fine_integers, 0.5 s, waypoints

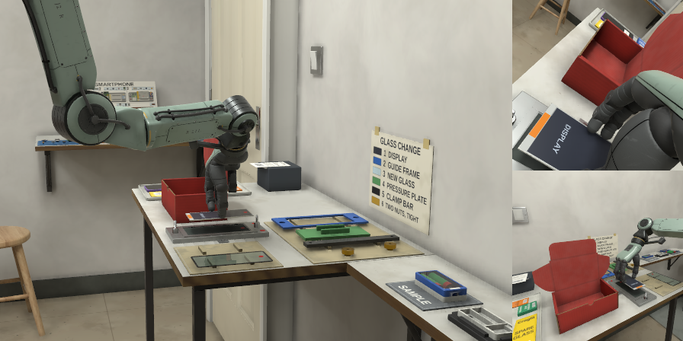R 477 244 907, 0 -1 -100, 5 100 -1, 48, tips 19 22 149, 31 88 150, 8 91 150, -13 51 68. Camera 92 -1307 1288, 29 94 -18, 96 -29 1
47659,24411,90721,821,31378,-80,4786,1888,2244,14878,3105,8763,15016,849,9118,14991,-1326,5079,6758

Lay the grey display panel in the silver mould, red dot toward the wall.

47639,24561,88541,-1,31388,-80,3297,2053,3266,14665,3037,8269,14937,835,8482,14824,-1321,5005,6814
